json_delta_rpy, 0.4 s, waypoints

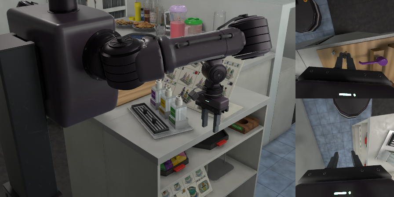R 490 -156 160, 0 0 -100, 4 100 0, 40. L 405 568 68, 0 0 -100, 25 97 0, 12. Base. Camera -379 -820 783, 59 68 -43, 75 -66 -1

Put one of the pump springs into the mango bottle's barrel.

{"right": {"position": {"x": 0.8, "y": 0.7, "z": -0.5}, "rotation": {"roll": -0.4, "pitch": 0.0, "yaw": 0.0}}, "left": {"position": {"x": 11.6, "y": -15.7, "z": 36.2}, "rotation": {"roll": 0.1, "pitch": 0.1, "yaw": -0.5}, "grip": 0.00}, "base": {"forward": 0.3, "left": 0.6, "turn_left": 0.0}}
